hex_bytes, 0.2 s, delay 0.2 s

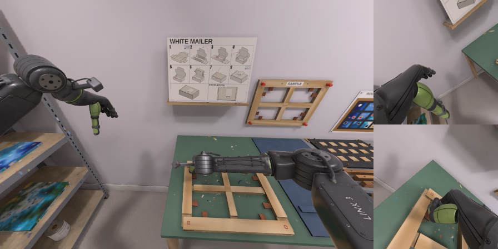R 44 544 400, -2 100 3, 1 -3 100, 0, tips 38 63 87, 17 58 127, 6 46 88, -11 44 89, -29 45 87. L -307 252 404, 0 100 1, -5 1 -100, 96, tips 15 12 123, 21 -106 124, 4 -106 125, -13 -107 122, -28 -104 102. Base. Camera 589, 0 54 84, 100 0 0

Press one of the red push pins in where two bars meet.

7FE7FF7E7800800800FFF7E37DE7F07FA7E77F17FC7FD7CA7FF7FB7CC7FF8027EA800800800800800800000800800800800800800800800800800800800800800800800800800
